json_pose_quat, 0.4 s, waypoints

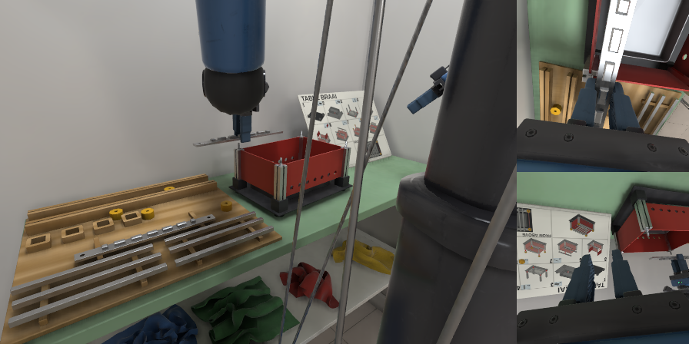R 432 -361 251, 47 53 -70, -75 66 0, 26. L 480 137 177, -1 1 -100, -91 -41 0, 22. Base. Camera -283 260 362, 91 -20 -35, -22 -98 0
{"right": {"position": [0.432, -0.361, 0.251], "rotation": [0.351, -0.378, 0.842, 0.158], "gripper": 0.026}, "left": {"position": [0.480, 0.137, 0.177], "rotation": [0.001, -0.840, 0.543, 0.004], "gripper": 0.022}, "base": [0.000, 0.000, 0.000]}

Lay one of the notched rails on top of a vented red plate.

{"right": {"position": [0.432, -0.361, 0.252]}, "left": {"position": [0.523, 0.075, 0.175], "rotation": [-0.001, -0.843, 0.538, 0.001], "gripper": 0.000}}
